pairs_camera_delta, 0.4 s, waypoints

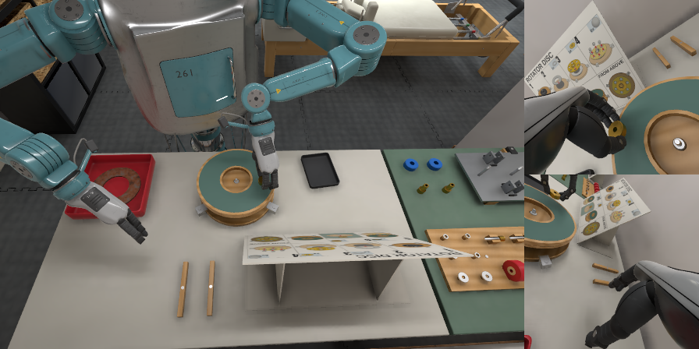R -316 116 624, -4 56 83, 84 46 -28, 84, tips 15 -3 124, 21 93 128, 4 98 125. L 4 12 737, -4 56 82, -41 -76 50, 24, tips 15 -28 124, 24 -67 125, 6 -67 125. Base. Camera 736, 3 -56 -83

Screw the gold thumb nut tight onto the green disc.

R: position x=+0 y=+0 z=+0 grip=+1 thumb thumb_x=+0 thumb_y=+0 thumb_z=+0 index index_x=+0 index_y=+4 index_z=-2 middle middle_x=+0 middle_y=+0 middle_z=+0 | L: position x=-73 y=-15 z=+15 rotation rx=+1.1 ry=-11.0 rz=-16.0 grip=-15 thumb thumb_x=+1 thumb_y=-11 thumb_z=-3 index index_x=-1 index_y=+6 index_z=-1 middle middle_x=+0 middle_y=+5 middle_z=-2 | base forward=+0 left=+0 turn_left=+0.0
